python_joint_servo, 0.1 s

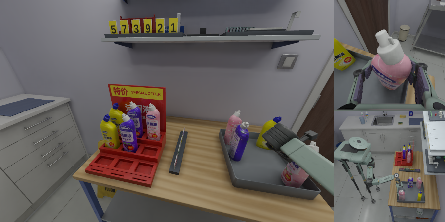R joints 75 96 -83 105 -136 92 85, 785 -351 151, 44 -68 -59, -84 -54 0, 74. Torso joints 618. Base. Camera 241 34 557, 83 33 -46, 37 -93 0
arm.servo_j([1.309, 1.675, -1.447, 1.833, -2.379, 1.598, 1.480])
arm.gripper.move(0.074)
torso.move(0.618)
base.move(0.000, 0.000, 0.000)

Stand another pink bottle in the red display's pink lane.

arm.servo_j([1.313, 1.694, -1.421, 1.834, -2.354, 1.605, 1.461])
arm.gripper.move(0.060)
